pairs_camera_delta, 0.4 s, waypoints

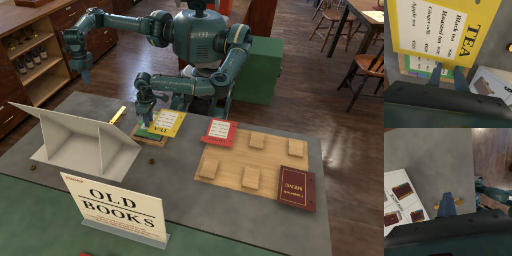R -486 -219 1204, 0 74 68, 29 -65 71, 0. L -193 -27 1160, 0 74 67, -29 64 -71, 29. Base. Camera 820, 1 -74 -67

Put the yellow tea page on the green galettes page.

R: position x=+0 y=+0 z=+0 rotation rx=+0.0 ry=+0.1 rz=-0.2 | L: position x=-57 y=-11 z=+16 rotation rx=-0.3 ry=-0.1 rz=+0.2 grip=-29 | base forward=+0 left=+0 turn_left=+0.0
